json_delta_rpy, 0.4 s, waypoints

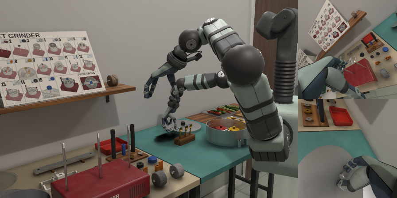R 597 -324 61, -44 17 -88, 90 15 -41, 32, tips 13 17 105, 20 62 105, 5 62 105, -8 34 56. L 401 211 370, 0 0 -100, -100 0 0, 81, tips 13 10 103, 18 -89 104, 3 -89 105, -11 -90 102. Base. Camera 22 1045 573, 45 -86 -23, -89 -45 -2

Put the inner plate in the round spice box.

{"right": {"position": {"x": 0.1, "y": -0.2, "z": -0.6}, "grip": 0.13, "thumb": {"thumb_x": 0.1, "thumb_y": 13.6, "thumb_z": 0.1}, "index": {"index_x": 0.0, "index_y": -11.8, "index_z": 0.0}, "middle": {"middle_x": 0.0, "middle_y": -12.3, "middle_z": 0.0}, "ring": {"ring_x": 0.0, "ring_y": 0.0, "ring_z": 0.1}}, "left": {"position": {"x": 0.2, "y": -0.2, "z": -0.1}}, "base": {"forward": 0.0, "left": 0.1, "turn_left": 0.0}}
